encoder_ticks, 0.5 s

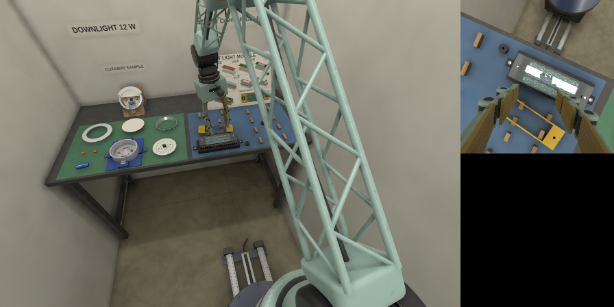R joints -8 47 92 -7 48 -4, 830 85 97, -11 -10 -99, -29 96 -7, 77. Torso joints 147. Camera 57 193 755, 65 -14 -74, -21 -98 0
1955,2587,3100,1971,2589,2008,77,147

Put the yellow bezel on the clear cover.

2048,2587,3111,2244,2543,2130,77,147
